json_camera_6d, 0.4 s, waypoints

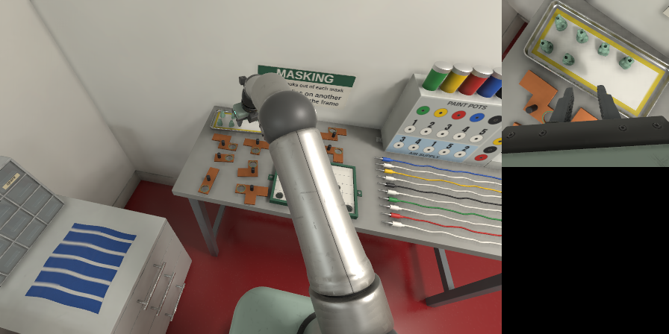R -24 -179 947, -19 29 94, 89 -36 29, 35. Camera 704, 0 -61 -79
{"arm": {"position": [-0.024, -0.179, 0.947], "rotation": [-0.425, -0.886, 0.185, 0.886, -0.365, 0.287], "gripper": 0.035}}

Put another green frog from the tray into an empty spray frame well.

{"arm": {"position": [-0.080, -0.207, 0.984], "rotation": [-0.425, -0.885, 0.193, 0.887, -0.363, 0.286], "gripper": 0.035}}
